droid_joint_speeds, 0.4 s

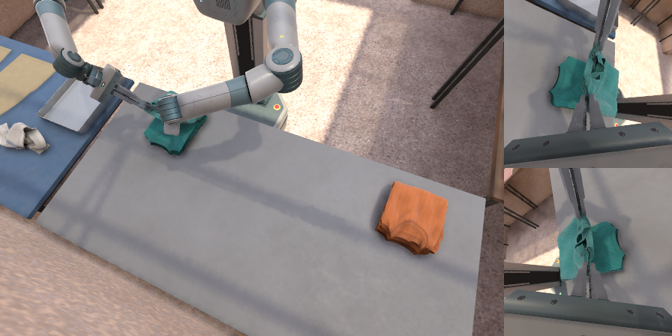R joints 97 34 -106 88 130 -66 -24, 609 -87 160, -26 50 -83, 84 -31 -44, 7. L joints 92 33 -98 86 124 -71 -21, 614 76 159, -27 -48 -83, -85 -29 44, 7. Torso joints 695. Base. Camera 965 647 979, -33 -23 -91, -46 89 -6

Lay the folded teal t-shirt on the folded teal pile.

[-0.11, -0.22, -0.07, -0.46, 0.13, -0.22, 0.00, 0.95, -0.09, -0.21, -0.05, -0.45, 0.08, -0.22, 0.01, 0.94, 0.001, 0.000, 0.000, 0.000]
